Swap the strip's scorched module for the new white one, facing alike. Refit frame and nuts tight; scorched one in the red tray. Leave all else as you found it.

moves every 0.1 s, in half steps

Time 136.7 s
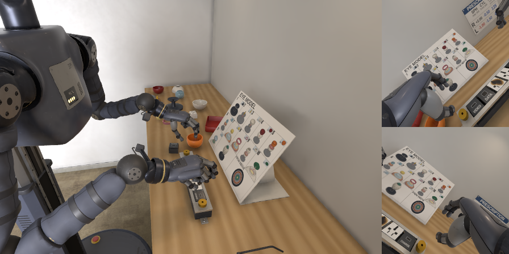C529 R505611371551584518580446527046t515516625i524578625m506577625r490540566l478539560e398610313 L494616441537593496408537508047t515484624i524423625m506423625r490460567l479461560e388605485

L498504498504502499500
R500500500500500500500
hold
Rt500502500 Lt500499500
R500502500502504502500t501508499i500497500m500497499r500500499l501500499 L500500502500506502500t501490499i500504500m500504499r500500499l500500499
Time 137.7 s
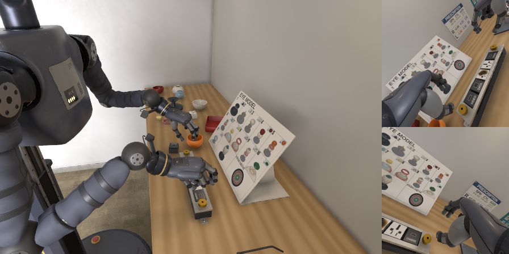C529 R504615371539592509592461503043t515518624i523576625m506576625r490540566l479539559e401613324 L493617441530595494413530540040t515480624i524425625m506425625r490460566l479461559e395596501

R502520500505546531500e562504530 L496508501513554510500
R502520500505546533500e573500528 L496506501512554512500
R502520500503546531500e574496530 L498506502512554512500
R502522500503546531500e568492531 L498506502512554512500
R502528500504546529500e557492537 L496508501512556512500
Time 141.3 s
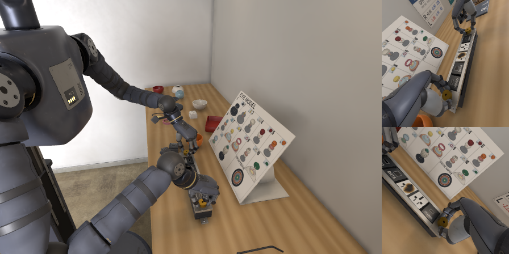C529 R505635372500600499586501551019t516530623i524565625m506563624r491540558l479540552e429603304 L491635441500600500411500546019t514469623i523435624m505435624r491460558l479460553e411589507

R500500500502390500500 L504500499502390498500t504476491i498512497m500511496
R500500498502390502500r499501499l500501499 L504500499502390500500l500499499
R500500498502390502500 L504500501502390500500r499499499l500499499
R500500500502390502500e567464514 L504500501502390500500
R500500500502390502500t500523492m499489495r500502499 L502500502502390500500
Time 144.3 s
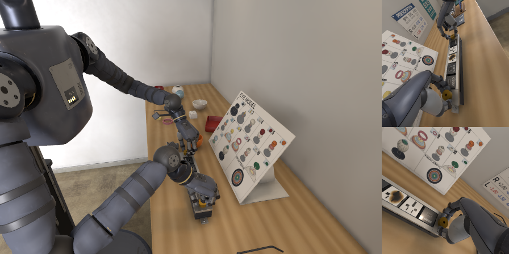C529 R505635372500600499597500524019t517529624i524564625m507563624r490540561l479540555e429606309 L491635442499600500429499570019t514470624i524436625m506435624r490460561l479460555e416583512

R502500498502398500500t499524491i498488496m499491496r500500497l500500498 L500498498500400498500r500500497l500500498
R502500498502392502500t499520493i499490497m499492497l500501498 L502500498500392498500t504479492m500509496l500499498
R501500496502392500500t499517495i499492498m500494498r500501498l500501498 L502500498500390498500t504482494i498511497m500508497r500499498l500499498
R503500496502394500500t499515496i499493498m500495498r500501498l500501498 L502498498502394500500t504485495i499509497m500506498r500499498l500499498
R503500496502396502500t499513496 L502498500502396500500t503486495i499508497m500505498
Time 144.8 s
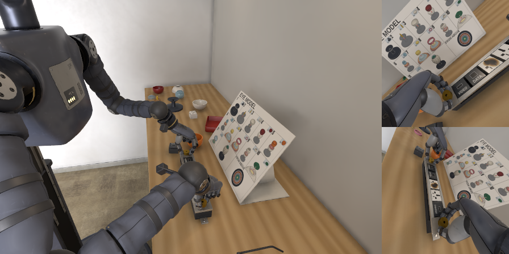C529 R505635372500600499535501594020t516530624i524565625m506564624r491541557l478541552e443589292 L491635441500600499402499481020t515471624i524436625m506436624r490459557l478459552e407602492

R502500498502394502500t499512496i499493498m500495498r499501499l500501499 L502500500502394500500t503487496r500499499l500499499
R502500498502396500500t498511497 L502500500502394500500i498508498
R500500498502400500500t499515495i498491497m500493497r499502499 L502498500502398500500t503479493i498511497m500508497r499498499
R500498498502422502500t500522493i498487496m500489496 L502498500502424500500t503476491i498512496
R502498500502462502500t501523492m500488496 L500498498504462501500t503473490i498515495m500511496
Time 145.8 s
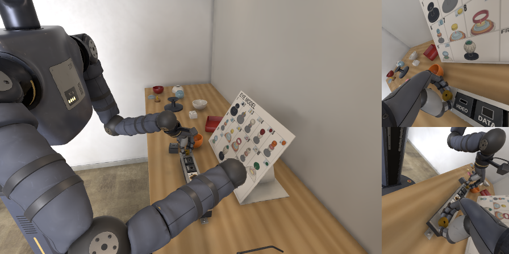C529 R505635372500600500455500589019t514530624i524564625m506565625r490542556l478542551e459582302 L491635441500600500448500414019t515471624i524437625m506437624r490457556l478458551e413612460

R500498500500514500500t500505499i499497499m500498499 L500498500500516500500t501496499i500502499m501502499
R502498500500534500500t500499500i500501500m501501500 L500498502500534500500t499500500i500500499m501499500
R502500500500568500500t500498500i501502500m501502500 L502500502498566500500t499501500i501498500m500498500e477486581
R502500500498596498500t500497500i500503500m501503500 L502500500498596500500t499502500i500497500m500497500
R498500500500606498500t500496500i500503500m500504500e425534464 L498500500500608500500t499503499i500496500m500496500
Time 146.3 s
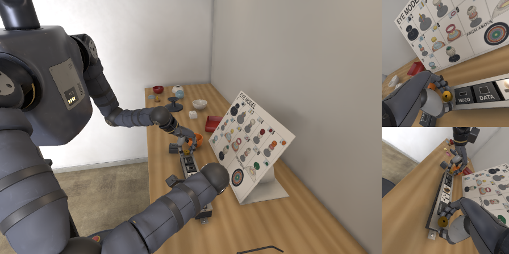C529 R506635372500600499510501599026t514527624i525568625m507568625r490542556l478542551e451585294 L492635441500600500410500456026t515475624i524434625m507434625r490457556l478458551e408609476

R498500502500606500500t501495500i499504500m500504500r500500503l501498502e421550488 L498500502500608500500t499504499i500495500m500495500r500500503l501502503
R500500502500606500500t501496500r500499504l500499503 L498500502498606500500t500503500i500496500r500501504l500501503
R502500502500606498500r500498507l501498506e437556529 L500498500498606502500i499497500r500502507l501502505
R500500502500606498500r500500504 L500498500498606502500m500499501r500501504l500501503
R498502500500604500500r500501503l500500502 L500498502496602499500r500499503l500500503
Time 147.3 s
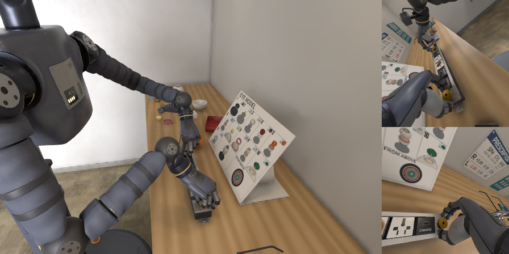C529 R505635372500600501591500460028t514525624i524567625m506568625r490540566l479539560e427610323 L491635442500600501485499599027t515475624i523432625m507433625r490460566l479461559e425578512

R500500502498576502500t500499500i500495500m500496500 L500498498498578502500t500496500i500504500m500499500
R500500502498546502500m500496500 L500500500500546500500i500504500m500499500
R498500502498488502500t501504500i500499500m500499500r500500499l500500499 L500500500500488500500t500497500
R498500502500434502500t502511498i499498499m500498499r500500497l500500498 L498500500500436500500i500501500m500503500
R496500499500410500500t502518496i499494498m500495498l501500497 L498498500500410500500t501494499i499503499m500505499r500500497l500500498e433506528
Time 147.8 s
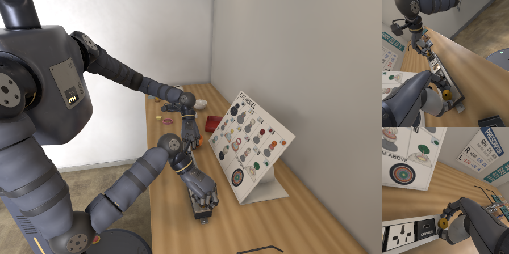C529 R505635372500600500593500463022t516527624i523564625m506565625r490540564l479539559e429610327 L491635442500600500483500598024t514472624i524434626m507433626r490460566l479461559e428578510

R498500498500404500500t501518495i499493498m500494498r500500497 L500498498500404500500t501493498i499504498l501500497e426528509
R500500498500400500500i499492498m500494498r500500497l501501497 L502500500500402500500t501492498i499505499m499506498r500500497e430538495
R502500498500400500500t499516496i499491498m500494498r500500497 L500500498502402500500t502491498i499505499m499506498r500500497l501499497
R500500498500398502500r500500497l500500498 L500500498502400500500t502489497i499506499m499507498r500500497
R500500498500392502500r500500497l500500498 L502500498500394498500t502487496i499507498m500507497r500500497l500500498e452576434
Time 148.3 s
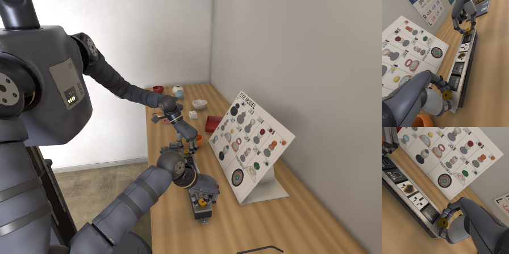C529 R505635372500600499586501551020t517528624i524563625m507564625r490540560l479539555e433600301 L491635441499600500411499546020t515471624i524435625m506435625r490460561l479460555e412588508

R501502496502390502500 L502500500500392498500t502486496m500507497r500500497l500500498
R501502496502394502500r500501497l500501498e556442462 L502500500502392500500t502484495i499508497m500508497l500500498
R503502496502396502500 L504500501502394500500i499509498r500499497l500499498
R503502496502394500500 L504500501502394500500i499508498l500499498
R503500496502392500500i498491497m499493497r500501499l500501499 L502500500504396501500
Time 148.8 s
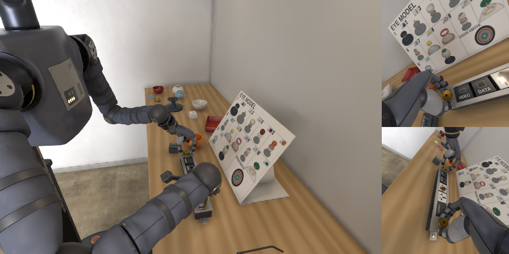C529 R505635372501600499505500600020t517529624i524564626m507565625r490541557l478540552e448586293 L491635441501600499413500451020t515471624i524436625m506436625r490459557l478459552e406608479

R502502498502396502500 L502500500504398503500e535530382
R502500498502414502500t499510497i499493498m500494498 L502500500502414502500t501488497i499505499m500505499r500499499l500499500
R502500498500462500500t500503500i500498500m501499500 L502500500502466500500t500497500i500502500m500501500r500499500l500500501
R500500500500516500500t500499500i500501500m501501500r500499500l500499501 L500500500502520500500t500501500i500499500m500499500r500500501
R500500498498566500500t500498500i500502500m500502500 L500500502502568500500t501502500i500497500m500498500r500501501l500501500
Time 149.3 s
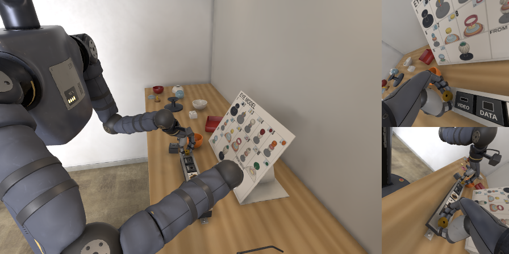C529 R505635372500600500474500596023t516528625i524566626m507566625r490541557l478541552e457583299 L491635442500600500433500426023t515473624i524435625m506435625r490459557l478459552e410612463

R500502498498598500500t500497500i500503500m500503500 L500500500500598500500t500502500i500496500m500496500e472472617
R500500502500606500500t500495500i500504500m500504500r500500501e424536466 L498500500500610502500t499503500i500494500m500495500
R500498502502606498500t499495500i499505499m500506500r500500504l501499502e415560497 L498500500498610502500t499504500i500495500m500495500r500500502l500500502
R500500502500606498500m500503500r500499504l501498503 L500500500498608500500t500503500r500500506l501501505
R500500500500608500500i500502500r500499506l501499505e434560536 L500498498498608500500
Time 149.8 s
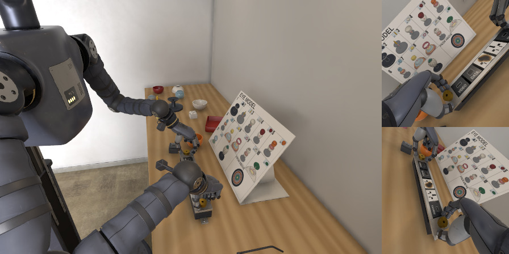C529 R505635372500600500565500576035t516523624i524572625m507572625r490540561l479539555e438594294 L492635442500600501401500515034t515478624i524429625m506429625r490460561l478460555e407600495

R500500500500608500500 L498498498498608500500m500499500r500501503
R500500502500606500500i500499500r500501503l500501503 L498500500496608501500r500500502l500500502
R500500502498602498500r500500502l500500502 L500498502496604501500r500500502
R500500502498598500500r500500502 L501498504496596499500l500500502
R498502502498598502500t499505500i500495500m500495500e490530604 L502498502498596500500t500494500i499505500m500505500r500500502l500500502
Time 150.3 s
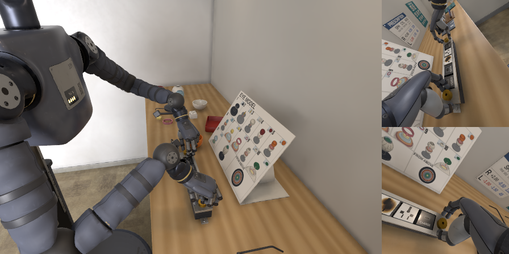C529 R505635372500600501600500491034t516522624i524571625m507572625r490540566l479539559e426608315 L491635442500600501454499589034t515478624i524429625m506429625r490460565l478461558e419581512

R498502502498602502500e513514595 L502498500498602500500
R500500502498594500500i500495500m500495500 L502498498498596502500i500505500
R500500502498572500500t500499500i500495500m500495500 L500498498498572502500t500499500i500501500m501500500
R498500502498530502500t501504499i500499500m500499500 L500498500498530500500t500496499i500503499m500502499r500500499l501500499
R500500502498470502500t502511498i499497499m499498499r500501498l500501499e505498466 L498500500500470500500t501490497i499505498m500504498r500500497l501500497
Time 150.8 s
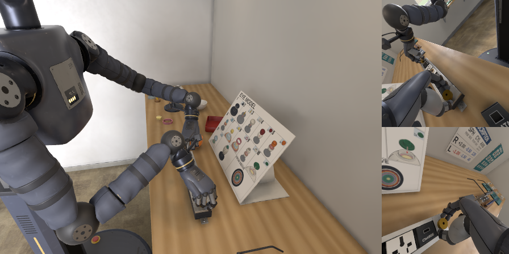C529 R505635372500600500580500440025t514525624i524565625m507565625r490540566l479539559e428611335 L492635442500600500509500600023t515471624i524433625m506433625r490460566l479461559e432579507

R500500500500426502500t502517496i499496498m499496498r500500497l501500497 L498500500502426500500i499506499m500505499
R498498498500408502500t502518495i499494498m500495498l501501497e490490407 L498498498500408500500t501491498i499506499m500505499r500500497l501500497e435504526
R500500498500406500500t501518495i499493498m500494498r500500497 L500500498500406500500t502490498i499507499m500506499r500500497l500500498
R502500498500406500500t499516495r500500497l501500498 L500500500500406498500t502488497i499507498m500507498l500500498e443520505
R502500498500404500500l500500498 L500500498500406498500t502486496i499508498r499500497l500500498
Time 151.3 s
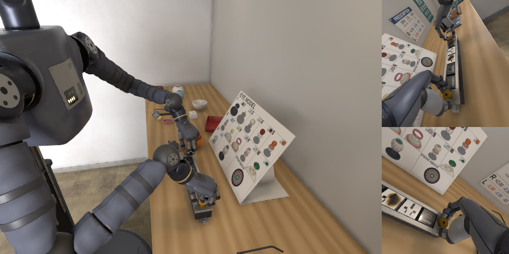C529 R505635372500600500598500518020t517528624i523564625m506563624r491540561l479539555e428607312 L491635442500600500432500573020t515470624i524434625m506435625r491460561l479461555e417581512

R502500498500400500500r500500497l500500498 L500500498500402500500m500507497l500499498
R502500498500394502500t498516495l500500498 L500500498500396500500t502485495r500499497l500499498
R500500498502390502500r499500497l500501498 L502500498500390498500l500499498
R500500498502390502500 L502500498502390498500
R503500496502390502500 L502500500502392500500r500499498l500499498
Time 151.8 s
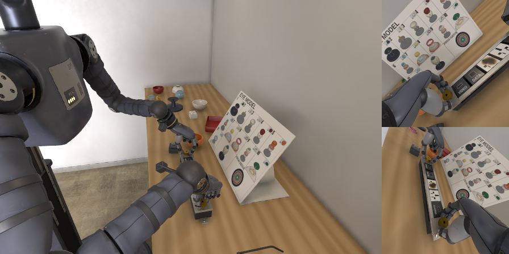C529 R505635372500600499540501592020t516529624i523564625m506564624r490540558l479540552e441591293 L491635442500600500401500485020t515470624i524435625m507435624r491459558l478459552e407600495

R502500498502392502500t498515496r500501499l500501499 L504500501502392500500
R502500498502394500500 L504500501502394500500
R502500498502398500500 L504500501502400500500t503484495m499505498r499498499
R502500500502414502500t498514496i499491498r500501499l500501499 L502500500502418502500
R502498500500452502500 L502500500502454502500
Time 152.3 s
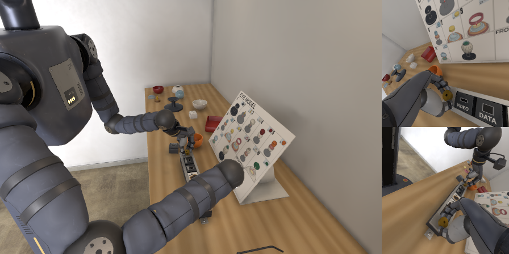C529 R505635372500600500457500590020t515530624i524565625m506565625r490541557l478542551e458584301 L491635441500600499447500415020t515471624i524436625m506436624r490457556l478458551e412612463

hold
Rt499513496m500492497r500502499
hold
L500500500500500500500
hold
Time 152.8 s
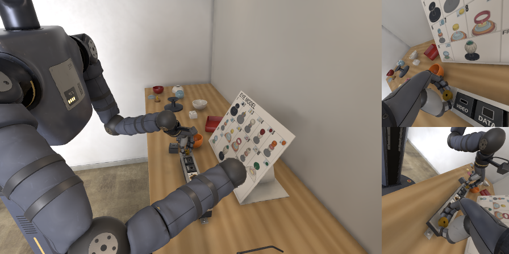C529 R505635372500600500455500589020t515530624i524565625m506565625r490543556l478542551e459583302 L491635441501600500450500414020t516471624i524436625m506436624r490457556l478458551e413612461

hold
hold
R502500500500514500500t500509497i499494498m500494498 L502500500500518502500t501489497i499505498m500503499
R502500500500534500500t500503499i500498499m500498499 L504500501500538502500t500497500i500501500m500501500
R500500500500568500500t500499500i500501500m500501500 L504500503500570502500t500501500i500499500m500499500
R502500500500596500500t500498500i500503500m500502500 L502500500500598500500t500502500i500498500m500497500e472472615
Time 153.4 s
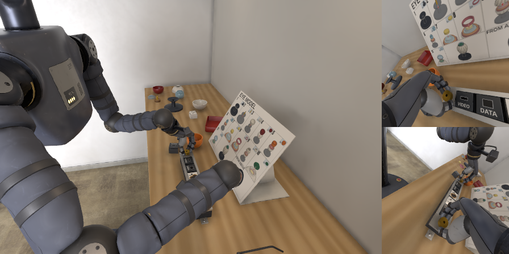C529 R505635372500600500481500598022t515529624i524566625m506566625r490543556l478542551e454585298 L491635442500600500428500431022t517473624i524435625m506436624r490457556l478458551e410611469

R502500500500606500500t500497500i500503500m500503500 L500500500500610500500t499502499i500496500m500496500
R500500502500606500500t500495500i499504500m500504500e426542484 L498500500500610500500t499503499i500495500m500495500
R498500502500606498500i499504500r500499502l500499501 L498500500500610502500m500497500
R498500502500606498500t500497500r500498506l501498505e432560532 L498500498498610502500
R500500502500606500500i500501500m500501500r500498505l501497505 L500500500498606502500i500498500m500499500r500502504l500501504
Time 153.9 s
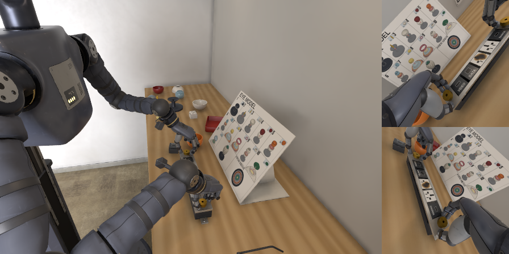C529 R505635372500600500571500571033t514523624i523572625m506571625r490542558l478541552e436596295 L491635441500600501403499523031t516477623i524430625m506431624r490457556l478458551e408595501

R500502500500604500500r500498507l501498505 L500498500498604500500t499501501m500498501r500501504l500501503
R502500500498600500500l500500503 L502498502496602499500m501498501r500502507l501502506e554420559
R500500500498598500500r500500504l500500503 L502498502496596499500r500501504l500500503
R498502502498596502500t501504500i500495500m500496500l500500503 L504498503498594500500t499495500i500504500m501504500r500501506l501501505
R498504502498598502500e507520598 L502498500498598502500m500505500
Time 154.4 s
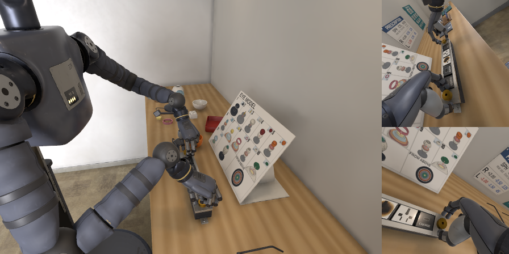C529 R506635372501600501599499486032t515523624i524571625m506571625r490540565l478539559e426609319 L491635442500600501459499591033t515477624i524429625m507430625r490460563l478460557e422579513

R498502502498596502500i500495500m500496500e523506589 L500498500498598502500t500495500i500505500m500505500
R500500502498576502500t500498500i500495500m500496500 L500498498498578500500t500496500i500505500m499500500
R499500504500546502500t501501500i500499500m500499500 L500498498498546500500t500499500i499500500m500501500
R498502502500490502500t501508499i500498499m500498499r500500499l500500498 L500498500500488500500t501494498i499502499m500503498r500500499l500500499
R498502502498436502500t502515497i499496498m500496498r500500497l501500497e497494429 L500500500500434500500t501490497i499504499m500506498r500500497l501500497
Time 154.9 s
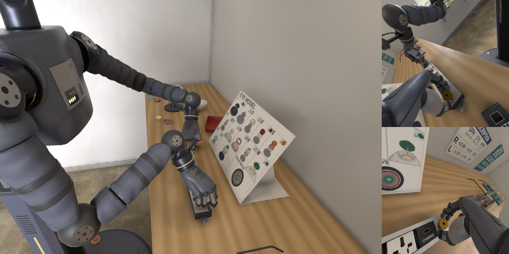C529 R506635372500600501581500441026t515525624i524565625m506566625r490541566l478539560e429610332 L492635442500600500507500600023t515472624i524433625m506433625r490460566l479461559e431578509

R496500499498408502500t501518496i499493498m500493498e493490404 L498500500500408500500t501495499i500503499m500503499e435506526
R499500496500402502500r500500497l501501497 L498498498500404500500t501495499i499504499m500504499r500500497e426528509
R501500496500400502500i499493498r500500497 L500498498500402500500t501493499i499505499m500505499r500500497l501500497e430538495
R501500496500400500500m499494498l500500498 L500500498500402500500t502491497m500506498
R501502496500398500500r500500497l500500498 L500500498502400500500t502489497i499506499r500500497
